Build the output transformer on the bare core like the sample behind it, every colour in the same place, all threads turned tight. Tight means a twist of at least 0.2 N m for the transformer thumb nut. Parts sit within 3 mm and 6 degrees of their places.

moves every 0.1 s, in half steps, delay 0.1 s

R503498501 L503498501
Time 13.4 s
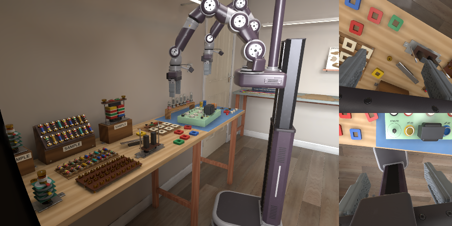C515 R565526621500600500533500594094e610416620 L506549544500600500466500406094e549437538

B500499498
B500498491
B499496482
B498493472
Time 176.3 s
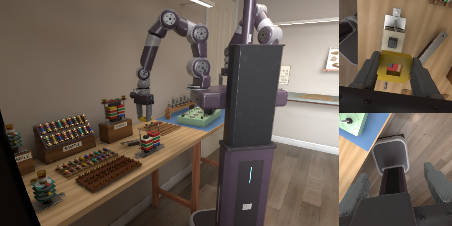C515 R597548606500600500599500516094e618439565 L466576508500600501420499560051e498455516

L504562494
L502562499
L503550501
L502534499
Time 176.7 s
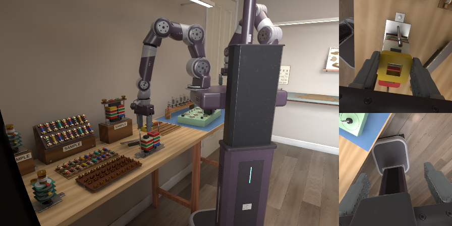C515 R597548606500600500599500516094e618439565 L466589507500600500420500560051e490465513

L502516499
hold
hold
hold
hold
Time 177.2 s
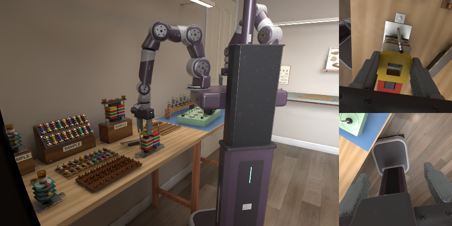C515 R597548606500600500599500516094e618439565 L466593507500600500420500560051e488469512

hold
L501498502
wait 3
L502504499
L502510499
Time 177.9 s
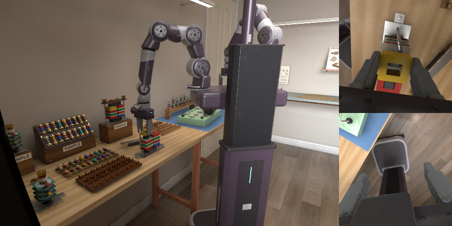C515 R597548606500600500599500516094e618439565 L466593507500600500420500560051e487469513

L502514499
L503518501
L503518501
L503514501
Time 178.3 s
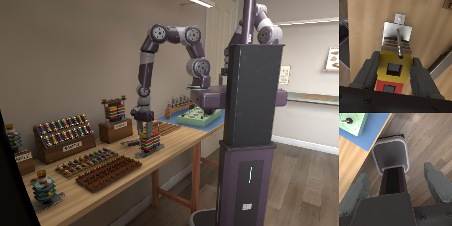C515 R597548606500600500599500516094e618439565 L466596506500600500420500560051e486472512

L503508501
hold
hold
L503500501500500500513
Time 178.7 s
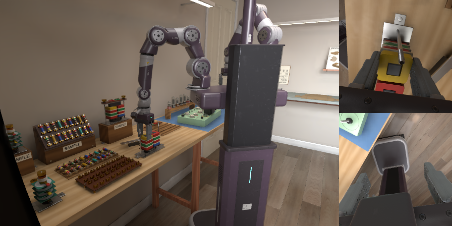C515 R597548606500600500599500516094e618439565 L466599507500600500420500560051e485474512

hold
hold
hold
L502488499
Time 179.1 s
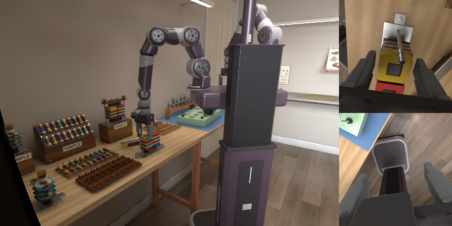C515 R597548606500600500599500516094e618439565 L466599507500600500420500560064e484474512

L502472499
L503452501
L503432501
L494426510502504499500
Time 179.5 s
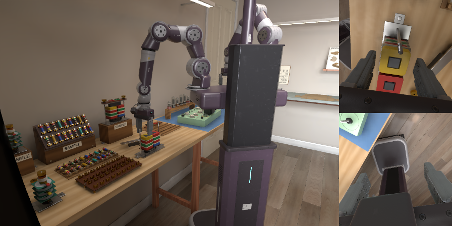C515 R597548606500600500599500516094e618439565 L466591507500600500420500560064e487469512

L483438524501512497500
L466466544499518498500
L450500561500526500500
L444534568502528499480
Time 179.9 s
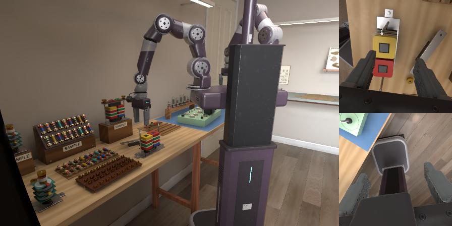C515 R597548606500600500599500516094e618439565 L460581513500600499427500568064e492460518

L447560564502526499500
L455574558503524501500
L459580552501522502500
L466580544501516502500
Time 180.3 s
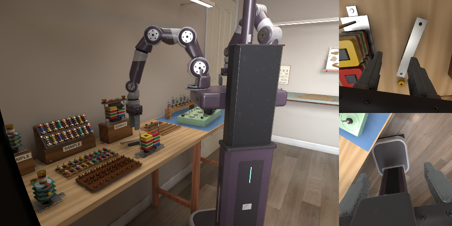C515 R597548606500600500599500516094e618439565 L449595527501600500441501581044e480471526

L475576535502510504500
L483562524502506504500
L489542514
L496524506
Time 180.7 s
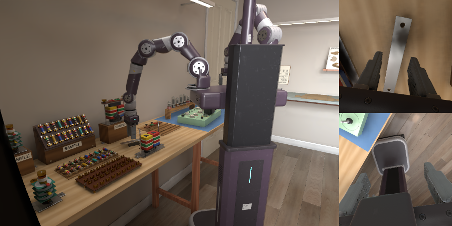C515 R597548606500600500599500516094e618439565 L444610534501600500447500585044e472487531

hold
hold
hold
L502500499
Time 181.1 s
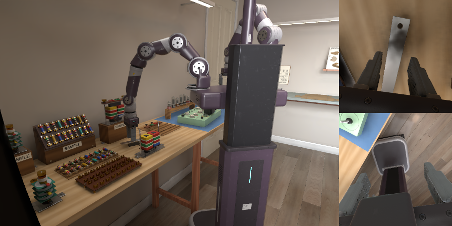C515 R597548606500600500599500516094e618439565 L444612534500600500447500585044e471490532

L501504497
L503508496
L503508496
L504508498
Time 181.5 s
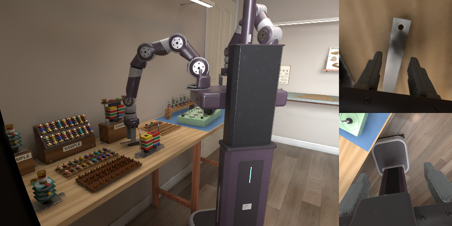C515 R597548606500600500599500516094e618439565 L444614534500600500447500585044e471491532

L504506498
L504506498
L502506499
L502508499
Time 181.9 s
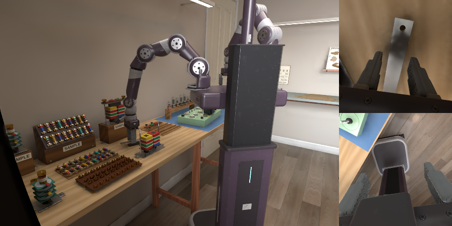C515 R597548606500600500599500516094e618439565 L444615534500600500447500585044e470493531

L502508499
L502504499
hold
hold
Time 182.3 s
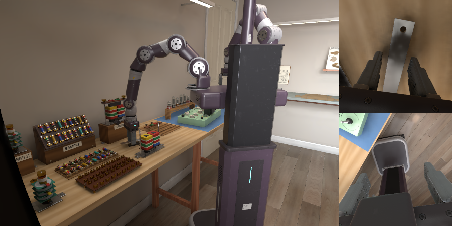C515 R597548606500600500599500516094e618439565 L444617534500600500447500585044e470494531

L502498499500500500471
hold
hold
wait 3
L503482501
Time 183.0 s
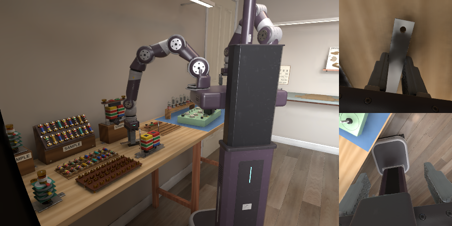C515 R597548606500600500599500516094e618439565 L444617534500600500447500585026e470494531

L502464499
L504440496500498500500
L512418492500496500500
L520404486500494500500
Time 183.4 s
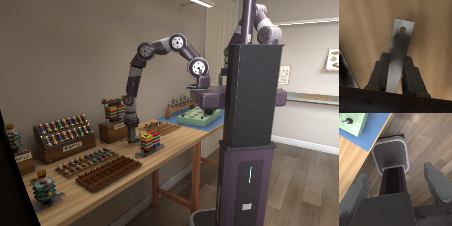C515 R597548606500600500599500516094e618439565 L444610533500600500447500585026e472488531

L525398479500490500500
L529398477499488498500
L531402473499488498500
L541416462502484499500
